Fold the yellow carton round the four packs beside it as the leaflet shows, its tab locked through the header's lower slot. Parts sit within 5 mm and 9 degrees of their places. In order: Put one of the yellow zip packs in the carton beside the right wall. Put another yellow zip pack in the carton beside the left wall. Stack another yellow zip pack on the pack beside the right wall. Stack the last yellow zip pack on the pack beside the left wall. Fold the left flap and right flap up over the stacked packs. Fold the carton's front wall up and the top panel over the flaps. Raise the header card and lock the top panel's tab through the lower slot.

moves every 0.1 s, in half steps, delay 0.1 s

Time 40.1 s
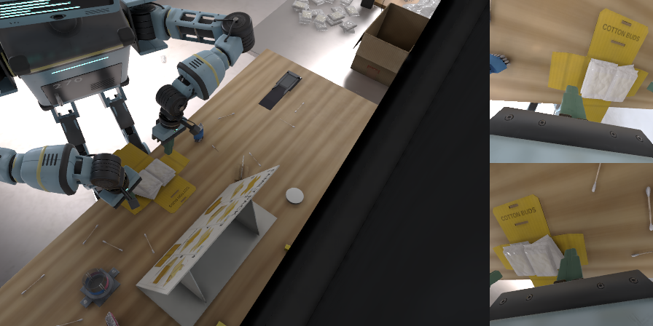C555 R435756387511598517445520419000e352695380 L456752430489598483444480420000e509679496

R502516504 L494516496
R500506502 L500506500
hold
R500500500 L500500500
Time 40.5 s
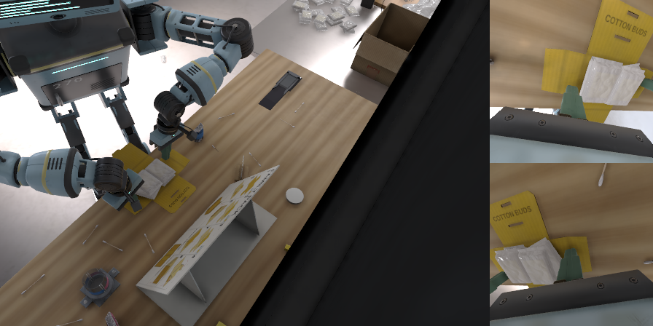C555 R435759388511598517445520419000e352696380 L455755429488598483444479420000e509680495

hold
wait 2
R500500504 L498502498
R500502508 L496502496
R501504516 L494502494
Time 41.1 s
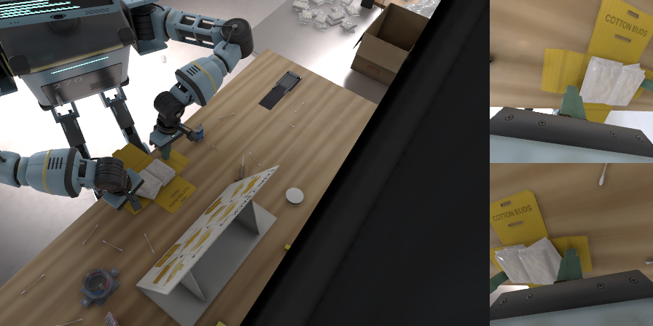C555 R435760389511598517445520419000e352696380 L454755429488598483444479420000e508680494

R501506522 L493502490
R501504526 L492502492
R501502524 L494500496
R503500522 L498500498
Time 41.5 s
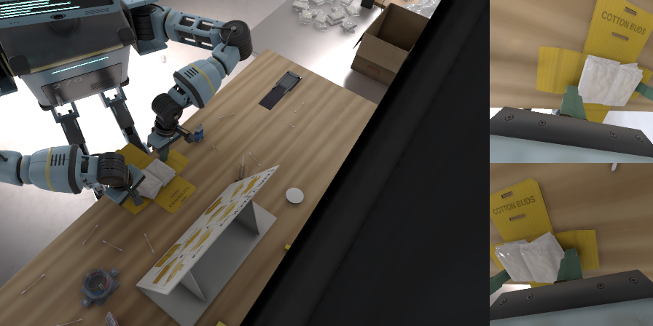C555 R435760394511598517444520419000e352697380 L453756427488598483444479420000e508681492

R503500522
R501500516
R499500510
hold
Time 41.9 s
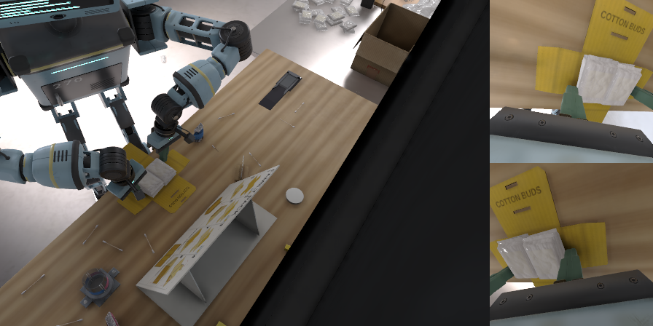C555 R436760397511598517445520419000e353697380 L453756427488598483444479420000e508681492

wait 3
R500500500
hold
hold
R494496492498500502500 L512498505504500498500
R487492477492500506500 L527496514510500495500
R477488455481496511500 L553496525519502485500
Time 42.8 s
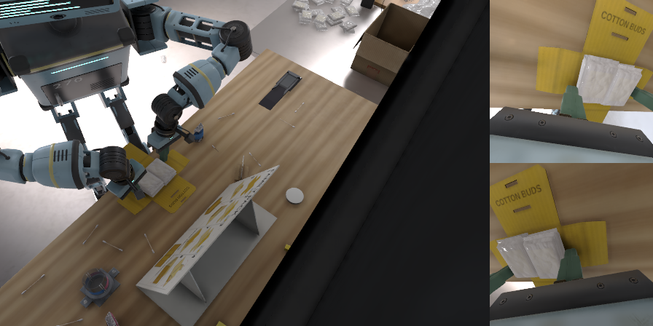C555 R435760396510598515444518419000e352696380 L455756428489598485444482419000e508680493

R466488436473492518500e502460500 L574498532525508479500e498478506
R462496430469490520500 L580506533529512478500e496484498
R465508438467486520500 L577516528527514478500e496492494
R478518461479490513500 L549524517519510485500
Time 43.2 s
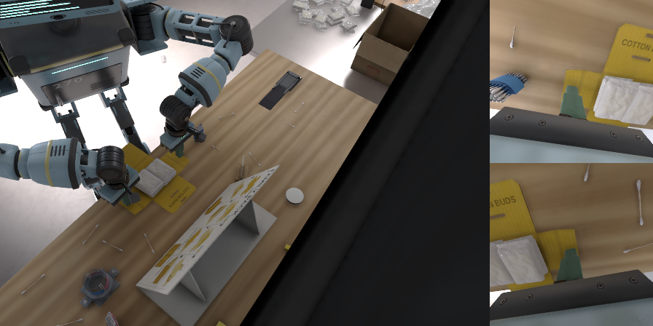C555 R427758383497600495449494414000e353689380 L470756434503600504438505422000e508677493

R491522483492496506500 L524526507510506493500
R496520496 L508522502
R500514500 L502512502
L500510500
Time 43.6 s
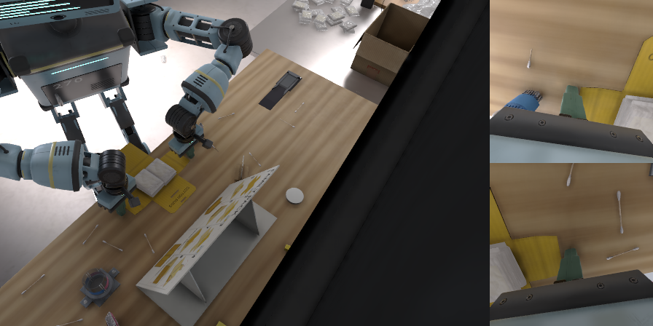C555 R425762379494599488453486413000e354690380 L475760436509599511435514425000e507678492

hold
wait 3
R505506510 L492504494500498500500
R509502519498502498500 L485500489498498498500
R511500517493498486500 L487500489491500489500
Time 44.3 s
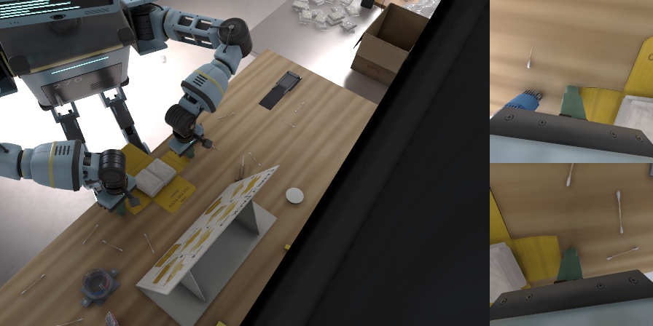C555 R426762380493599487452486413000e354689381 L475760435510599510436514425000e506678490

R506498508487496475500 L494498496481502479500
R502498506484498469500 L498498498476502473500
R502498506484502469500 L496498498477500475500e493484490
R502498506491514479500 L496498498487486485500
